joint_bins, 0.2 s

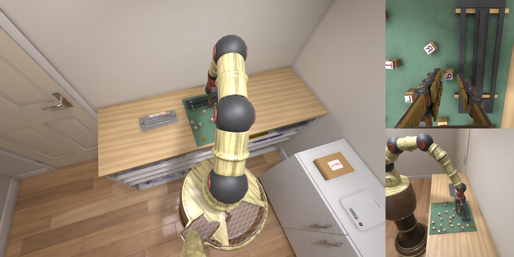R joints 40 44 26 76 1 33 -111, 529 -414 66, 0 1 -100, 94 -33 0, 28. Torso joints 402. Base. Camera 31 143 1016, 38 -30 -88, -62 -79 0

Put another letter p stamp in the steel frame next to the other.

128 130 127 126 127 130 129 55 128 128 128 128
